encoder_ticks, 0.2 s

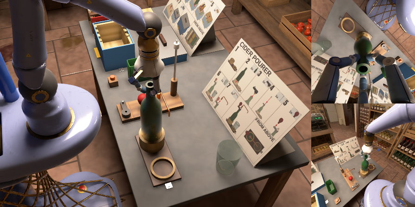R joints -2 3 -11 123 1 54 -110, 395 -51 312, 0 0 -100, -18 98 0, 22, tips 0 -17 145, 15 8 145, -20 11 145. Torso joints 590. Base. Camera 167 -788 1107, 21 63 -75, 95 -32 0
2029,2083,1928,3448,2055,2658,799,22,0,-17,145,15,8,145,-20,11,145,590,0,0,2048

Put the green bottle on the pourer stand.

2029,2086,1928,3452,2056,2651,799,7,0,7,131,-15,-8,123,10,-5,125,590,0,0,2048
